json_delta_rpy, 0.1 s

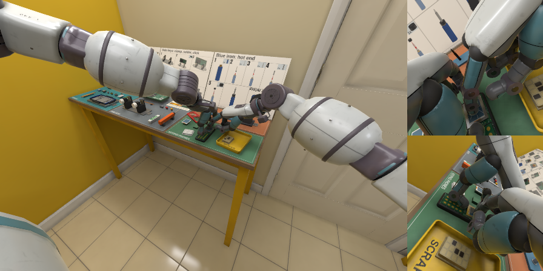R 753 275 9, 0 20 -98, 1 98 20, 0, tips 44 96 117, 40 137 149, 7 50 80. L 734 358 10, 1 0 -100, -100 -8 -1, 28, tips 24 -24 133, 24 -92 135, 9 -54 93. Camera 248 49 398, 67 45 -59, 56 -83 0

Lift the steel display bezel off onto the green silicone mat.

{"left": {"grip": 0.23, "thumb": {"thumb_x": -0.1, "thumb_y": -1.8, "thumb_z": -0.1}, "index": {"index_x": 0.1, "index_y": 1.5, "index_z": 0.0}}}
